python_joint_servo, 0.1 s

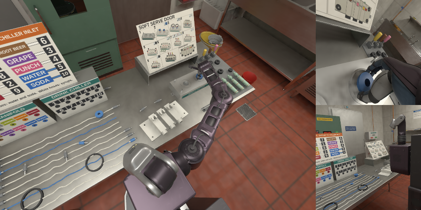R joints 81 72 -89 53 65 -56 51, 488 -632 894, 0 3 -100, 50 -87 -2, 43, tips 12 12 105, 20 67 105, 5 69 105, -9 35 47, -19 36 43. Torso joints 618. Base. Camera 29 27 1703, 42 -30 -86, -52 -85 4
arm.servo_j([1.412, 1.252, -1.554, 0.927, 1.142, -0.983, 0.898])
arm.gripper.move(0.043)
arm.move_thumb(0.012, 0.012, 0.105)
arm.move_index(0.020, 0.067, 0.105)
arm.move_middle(0.005, 0.069, 0.105)
arm.move_ring(-0.009, 0.035, 0.047)
arm.move_little(-0.019, 0.036, 0.043)
torso.move(0.618)
base.move(0.000, 0.000, 0.000)

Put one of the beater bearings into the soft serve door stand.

arm.servo_j([1.412, 1.252, -1.554, 0.929, 1.143, -0.984, 0.899])
arm.gripper.move(0.042)
arm.move_thumb(0.011, 0.011, 0.105)
arm.move_index(0.020, 0.068, 0.105)
arm.move_ring(-0.009, 0.036, 0.047)
arm.move_little(-0.018, 0.036, 0.043)
